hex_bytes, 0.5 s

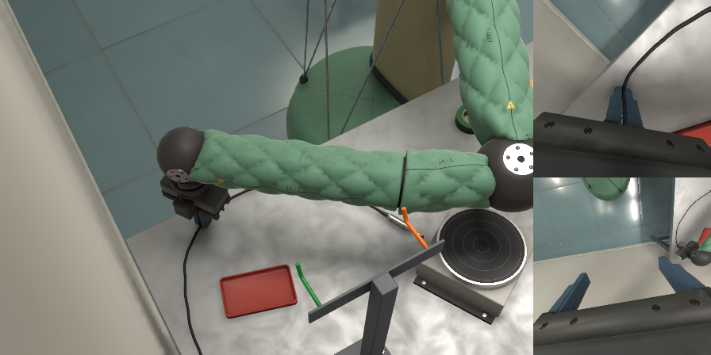R -211 565 1024, 0 100 0, 53 0 -85, 110. L -184 1100 627, 0 100 0, 88 0 -48, 4. Camera 1113, -5 84 54, 100 6 0

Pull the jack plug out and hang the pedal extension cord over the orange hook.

80080080080080080000080C83F60B7FD7FD8ECFFF
